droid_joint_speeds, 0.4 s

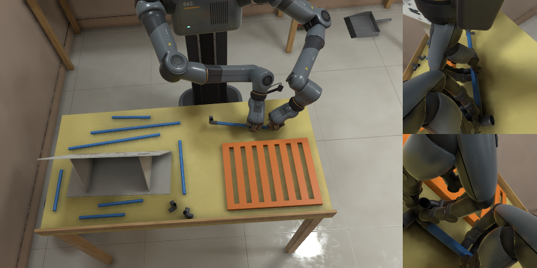R joints 75 2 -97 85 42 -93 111, 457 153 808, -5 -21 -98, 99 -14 -2, 7, tips 15 33 123, 24 56 124, 6 56 124, -14 43 56. L joints 5 57 -18 114 82 -67 -51, 467 250 814, 3 1 -100, -24 97 1, 7, tips 16 -33 124, 24 -56 125, 6 -58 125, -14 -43 57. Torso joints 653. Base. Camera 1200 -51 2051, -51 -1 -86, 8 99 -6

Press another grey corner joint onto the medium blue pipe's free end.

[0.00, 0.00, 0.01, 0.00, 0.00, 0.00, 0.00, 1.00, 0.000, 0.000, 0.000, 0.000, 0.000, 0.000, 0.000, 0.000, 0.000, 0.000, 0.000, 0.000, 0.00, 0.00, 0.00, 0.00, 0.00, 0.00, 0.00, 1.00, 0.000, 0.000, 0.000, 0.000, 0.000, 0.000, 0.000, 0.000, 0.000, 0.000, 0.000, 0.000, 0.000, 0.000, 0.000, 0.000]
